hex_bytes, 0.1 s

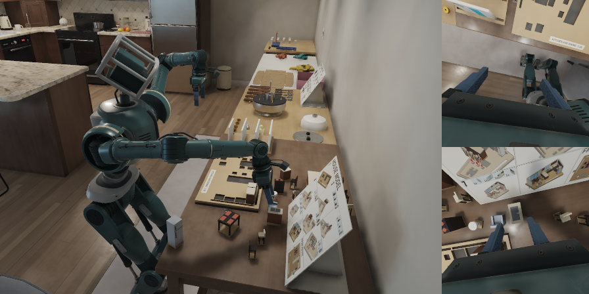R 200 732 1021, 30 95 -5, -19 0 -98, 50. L -97 533 1553, 0 100 0, -20 0 -98, 110. Base. Camera 855, 1 46 89, 100 -1 0

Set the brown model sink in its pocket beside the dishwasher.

8008008007FF8018128B6800800800800800800000800800800
